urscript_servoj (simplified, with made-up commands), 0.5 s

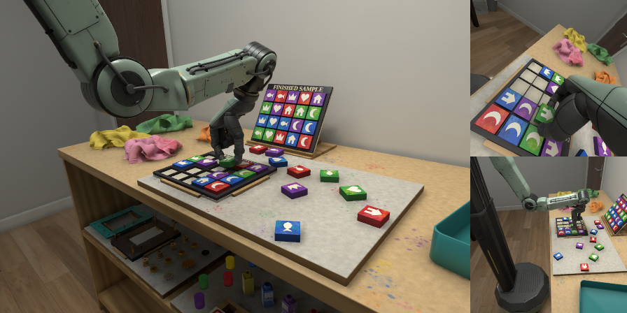R joints 7 17 83 26 -106 -86, 534 16 73, -11 -20 -97, 3 98 -21, 24, tips 20 26 149, 19 86 150, 8 53 80, -14 50 71. Torso joints 798. Base. Camera -26 -542 348, 68 65 -33, 68 -73 -5
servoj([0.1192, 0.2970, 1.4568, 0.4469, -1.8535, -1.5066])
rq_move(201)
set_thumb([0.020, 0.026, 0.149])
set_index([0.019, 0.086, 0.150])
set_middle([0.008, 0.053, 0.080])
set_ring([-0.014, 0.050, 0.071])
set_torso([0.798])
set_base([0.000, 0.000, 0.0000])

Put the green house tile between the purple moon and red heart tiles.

servoj([0.1147, 0.3028, 1.4453, 0.4488, -1.8570, -1.5125])
rq_move(234)
set_thumb([0.020, 0.031, 0.148])
set_index([0.020, 0.082, 0.149])
set_middle([0.008, 0.053, 0.081])
